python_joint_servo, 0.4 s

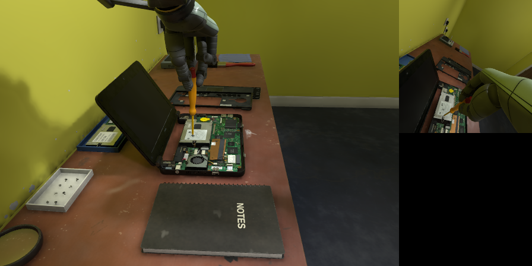R joints -84 17 76 -41 -100 96, 269 476 170, 7 -2 -100, 96 -28 8, 3, tips 20 45 148, 31 66 149, 7 69 150, -14 52 67. Torso joints 818. Camera -289 379 359, 86 13 -49, 13 -99 -4
arm.servo_j([-1.471, 0.301, 1.332, -0.718, -1.741, 1.667])
arm.gripper.move(0.003)
arm.move_thumb(0.020, 0.045, 0.148)
arm.move_index(0.031, 0.066, 0.149)
arm.move_middle(0.007, 0.069, 0.150)
arm.move_ring(-0.014, 0.052, 0.067)
torso.move(0.818)

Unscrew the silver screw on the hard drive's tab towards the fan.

arm.servo_j([-1.432, 0.496, 1.031, -0.597, -1.939, 2.089])
arm.gripper.move(0.000)
arm.move_thumb(0.022, 0.062, 0.142)
arm.move_index(0.029, 0.058, 0.146)
arm.move_middle(0.007, 0.059, 0.145)
arm.move_ring(-0.014, 0.051, 0.068)
